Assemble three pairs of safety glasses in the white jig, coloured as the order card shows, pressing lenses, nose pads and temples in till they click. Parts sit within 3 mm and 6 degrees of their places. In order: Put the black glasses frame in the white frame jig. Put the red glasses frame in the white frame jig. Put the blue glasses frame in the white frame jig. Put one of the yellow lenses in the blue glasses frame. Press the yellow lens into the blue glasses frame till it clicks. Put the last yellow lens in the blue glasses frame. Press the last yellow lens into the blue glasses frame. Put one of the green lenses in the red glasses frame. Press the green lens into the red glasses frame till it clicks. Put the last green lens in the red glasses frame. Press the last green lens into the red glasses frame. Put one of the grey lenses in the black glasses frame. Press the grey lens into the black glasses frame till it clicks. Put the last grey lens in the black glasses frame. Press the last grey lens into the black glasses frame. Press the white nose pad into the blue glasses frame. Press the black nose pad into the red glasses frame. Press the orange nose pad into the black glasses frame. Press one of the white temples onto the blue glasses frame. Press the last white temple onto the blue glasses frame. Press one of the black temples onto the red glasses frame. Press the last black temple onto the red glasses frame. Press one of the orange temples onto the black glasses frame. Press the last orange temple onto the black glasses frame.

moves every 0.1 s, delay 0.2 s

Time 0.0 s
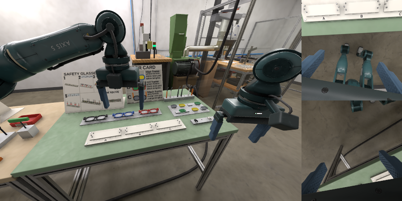C530 R565566305501600500400501507110e614495250 L478549323500600500600500493110e411517302 E504530

hold
R500498500 L500498500
R500492500e500491500 L500491500e500491500
R500483500e500482500 L500483500e500482500
R500476500e500477500 L500476500e500477500
R500473500e500477498 L500473500e501476500
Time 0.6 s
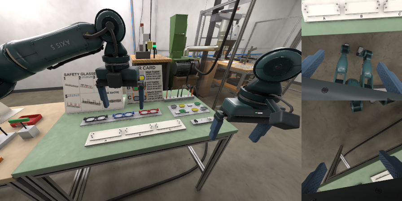C530 R565566305501600500400501508110e614496250 L478548323500600500600500493110e411518301 E504530

R500475500e500478499 L500475500e501477500
R500476500e500478500 L500477500e500477500
R500479500e500478500 L500479500e500479500
R500479500e500479500 L500479500e500479500
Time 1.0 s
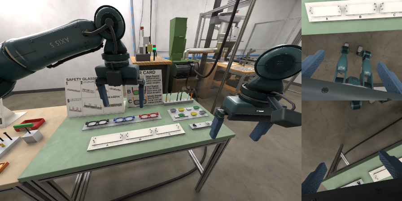C530 R565565305501600500400501508110e614496249 L478547323500600500600500493110e411518301 E504530

R500480500e500479500 L500480500e500479500
R500485500e500480502 L500485500e499482500
Re500488502 Le498490501
hold
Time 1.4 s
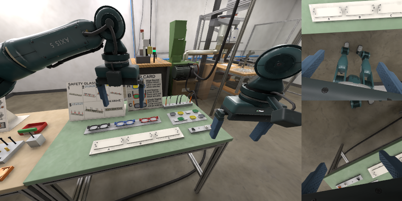C530 R565565305501600500400501508110e614495249 L478547323500600500600500493110e411518301 E504530

hold
hold
hold
B501500501
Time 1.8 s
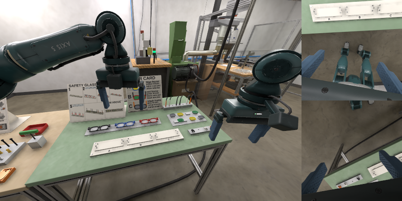C530 R565566305501600500400501508110e614495250 L478549323500600500600500493110e411518302 E504530

B506496508
B517489522
B530482538
B541476551
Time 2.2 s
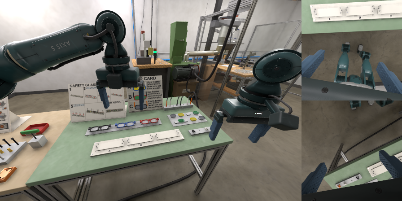C529 R565566305501600501400501508110e614495249 L478549323500600500600500493110e411518302 E504530

B548472560
B552470565
B553470566
B549472561
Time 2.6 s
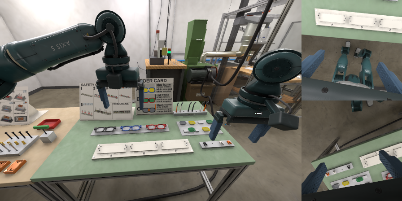C530 R565566305501600500400501508110e614495250 L478549323500600500600500493110e410517302 E504530

B542476554
B532482540
B520488526
B508495511
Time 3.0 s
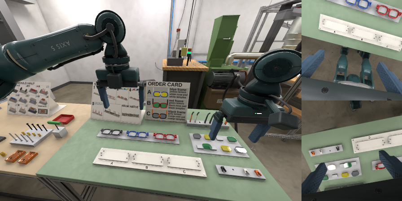C530 R565567304501600500400501508110e613495246 L478549323500600500600500493110e410517301 E504530

hold
hold
hold
hold
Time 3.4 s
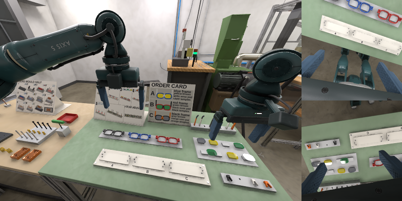C530 R565566305501600500400501507110e614495250 L478549323500600500600500493110e411517302 E504530

hold
hold
hold
R500500501
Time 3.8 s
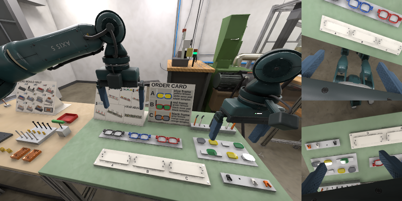C530 R565566305501600500400501508110e614495250 L478549323500600500600500493110e410517302 E504530

R502500503502500500500
R504500507504500500500
R507500512506501500500e501499495
R511500517509501499500e500497493
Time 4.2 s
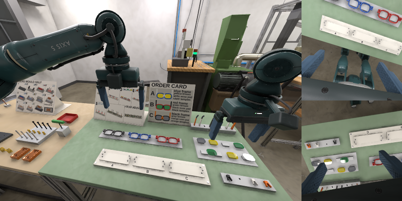C530 R566566305501600502400501507110e615495250 L478549323500600500600500493110e411517302 E504530

R514499521512501499500e501498490
R517498525515500499500e503500489
R520495529517500498500e503499487
R523492531519499497500e503499485
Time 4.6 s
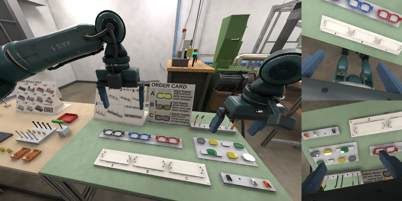C530 R571566313502599516400500509110e615494247 L478549323500600500600500493110e411517302 E504530

R526489533521498497500e504500483
R528486533523497496500e504501481
R530482532524495495500e504501480
R530479529524493494500e505502479
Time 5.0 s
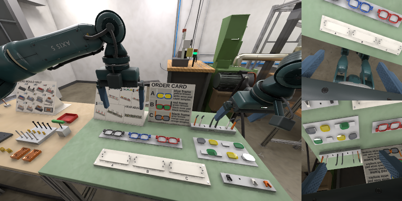C530 R581562326505590543400502507110e617494241 L478549323500600500600500493110e411517302 E504530

R529476526525491493500e505503478
R527475522525489492500e505505476
R523473517525486491500e505507476
R518474511523483489500e505508476
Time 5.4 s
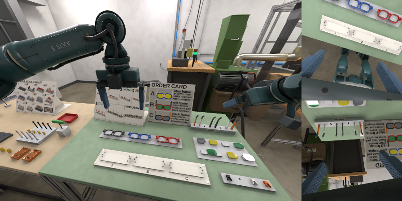C530 R593554338505569572401511497110e619495232 L478549323500600500600500493110e411517302 E504530

R511476504522481485500e505509477
R505478498521478482500e505511478
R498481493519475478500e506512479
R494485488518474473500
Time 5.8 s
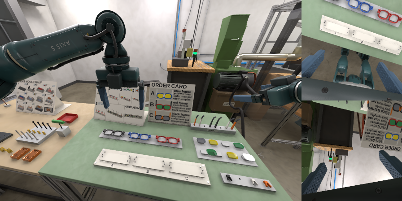C530 R600543341494543590408533478110e620498222 L478549323500600500600500493110e411517302 E504530

R489491484517473469500
R486497480516472466500e503512483
R485503477516471463500e503512485
R486510473515471461500e503513485
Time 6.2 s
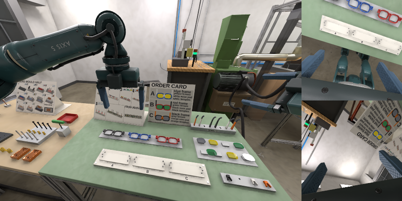C530 R598538337474528592436567462110e622503214 L478549323500600500600500493110e410518302 E504530

R488516470515470459500e503512486
R490523468513470459500e503513487
R495529468512470460500e502512489
R500535466510470461500e502512489
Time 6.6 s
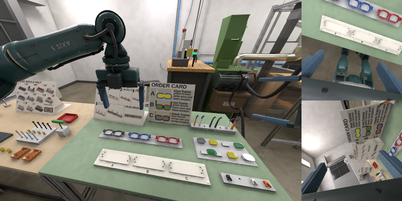C530 R592542325452531582501594465110e624508207 L478549323500600500600500493110e411517302 E504530

R505538465508470462500e502512490
R511540465506471464500e502512491
R516540466504472466500e502512492
R521539466502472467500e502512492
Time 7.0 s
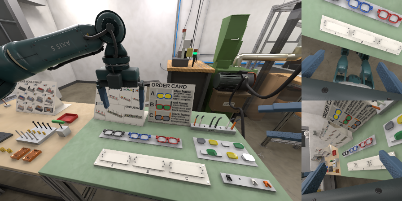C530 R592558309442554561567574497110e624514202 L478549323500600500600500493110e411517302 E504530

R525538467500473469500e502512493
R528536468499474471500e501510494
R530533469497475473500e502511495
R531529471495477475500e502510495
